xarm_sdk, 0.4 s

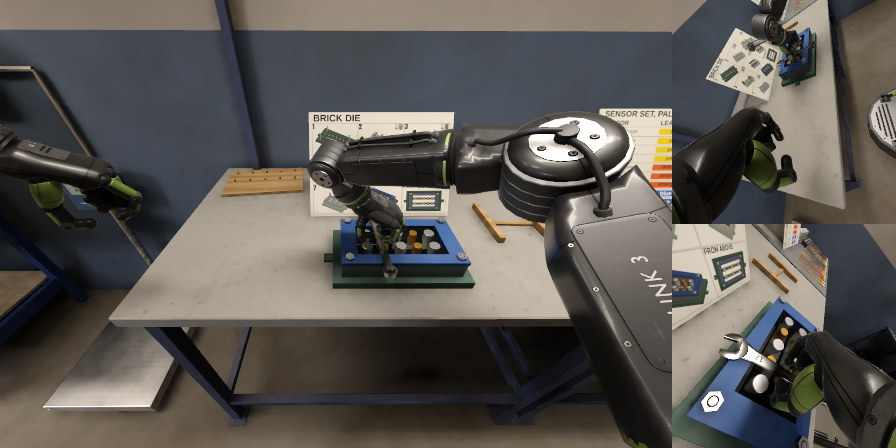R 516 -97 69, 0 -3 -100, 3 -100 3, 14, tips 18 26 106, 17 67 108, 6 43 74, -10 40 66, -21 39 60. L 405 362 200, 0 0 -100, -51 86 0, 13, tips 17 -27 106, 18 -67 107, 7 -44 74, -10 -40 66, -21 -39 59. Base. Camera 108 3 438, 78 0 -62, 0 -100 0
right.set_servo_cartesian([515.9, -97.5, 68.8, 178.1, 0.1, 1.5])
right.set_gripper_position(124)
right.move_thumb(17.5, 26.3, 106.4)
right.move_index(17.2, 67.3, 107.7)
right.move_middle(6.5, 43.3, 73.8)
right.move_ring(-10.3, 40.2, 65.9)
right.move_little(-21.4, 38.8, 59.8)
left.set_servo_cartesian([404.8, 362.2, 199.7, -179.9, 0.0, -149.6])
left.set_gripper_position(116)
left.move_thumb(17.1, -27.3, 106.1)
left.move_index(17.5, -66.8, 107.3)
left.move_middle(6.7, -43.8, 73.6)
left.move_ring(-9.6, -40.3, 65.6)
left.move_little(-21.1, -39.3, 59.4)
base.move(0.0, 0.0, 0.0)

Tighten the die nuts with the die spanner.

right.set_servo_cartesian([516.2, -98.3, 58.8, 178.2, 0.0, 1.4])
right.set_gripper_position(125)
right.move_thumb(17.4, 26.7, 106.4)
right.move_index(17.1, 67.3, 107.6)
right.move_middle(6.4, 43.3, 73.9)
right.move_ring(-10.4, 40.1, 66.0)
right.move_little(-21.1, 38.9, 59.9)
left.set_servo_cartesian([404.8, 361.7, 200.0, -179.9, 0.0, -149.6])
left.set_gripper_position(121)
left.move_thumb(17.0, -27.2, 106.1)
left.move_middle(6.7, -43.8, 73.8)
left.move_ring(-9.6, -40.3, 65.7)
left.move_little(-20.8, -39.3, 59.4)
